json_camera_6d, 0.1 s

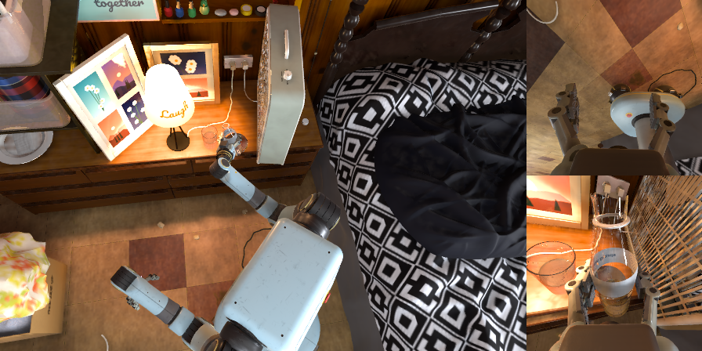R -141 -175 1477, 13 -64 76, 98 -6 -21, 58. L -468 465 1320, 3 50 86, 55 -73 41, 104. Camera 1942, 10 -42 -90
{"right": {"position": [-0.141, -0.175, 1.477], "rotation": [-0.176, -0.770, -0.613, 0.976, -0.057, -0.208], "gripper": 0.058}, "left": {"position": [-0.468, 0.465, 1.320], "rotation": [-0.837, -0.462, 0.295, 0.547, -0.731, 0.408], "gripper": 0.104}}

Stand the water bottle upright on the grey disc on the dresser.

{"right": {"position": [-0.131, -0.192, 1.489], "rotation": [-0.044, -0.732, -0.680, 0.998, 0.000, -0.064], "gripper": 0.057}, "left": {"position": [-0.468, 0.465, 1.320], "rotation": [-0.837, -0.462, 0.294, 0.547, -0.731, 0.408], "gripper": 0.104}}
